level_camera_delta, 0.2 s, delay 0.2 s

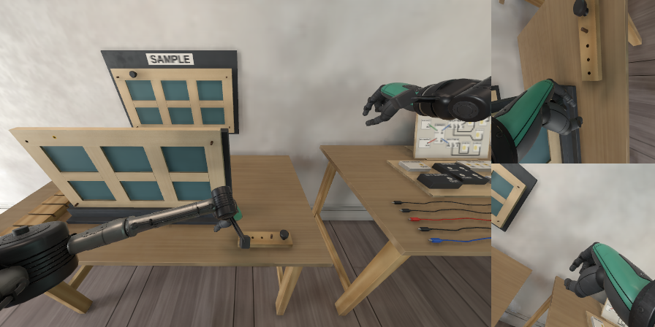R 350 150 460, 0 81 59, -2 -59 81, 8, tips 15 31 124, 15 64 125, 6 43 74, -10 40 66, -21 39 60. L -85 506 353, -55 83 8, -64 -36 -68, 13, tips 15 -27 125, 15 -67 126, 7 -44 74, -10 -40 66, -21 -39 60. Base. Head 0 28. Camera 1337, 0 56 83, 100 0 0

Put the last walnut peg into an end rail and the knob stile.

R500500500500500500499t501500500i500500500m500500500r500501499l500500500 L599498497511453463500t500500500i500500500m500500500r500500500l500500500 B500500500
